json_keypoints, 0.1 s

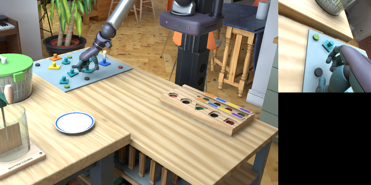R 640 -119 51, 0 0 -100, 92 -40 0, 23, tips 17 21 107, 17 74 108, 6 43 74, -10 40 66, -21 39 59. Base. Camera 1576 1157 751, -64 -62 -46, -71 70 4
{"arm": {"points": [640.6, -119.0, 170.6, 620.7, -110.5, 50.6, 660.0, -127.7, 50.6], "thumb": [16.7, 20.6, 106.7], "index": [16.7, 73.9, 107.7], "middle": [6.2, 43.2, 74.0], "ring": [-9.7, 40.2, 65.8], "little": [-21.4, 38.8, 59.4]}, "base": [0.0, 0.0, 0.000]}

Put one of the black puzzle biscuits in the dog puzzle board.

{"arm": {"points": [644.0, -128.4, 151.6, 624.6, -120.3, 31.5, 663.8, -138.1, 31.7], "thumb": [16.3, 20.2, 106.7], "index": [16.8, 74.1, 107.7], "middle": [6.3, 43.2, 73.7], "ring": [-9.7, 40.3, 65.7], "little": [-21.0, 38.8, 58.7]}, "base": [-0.1, -0.1, 0.000]}
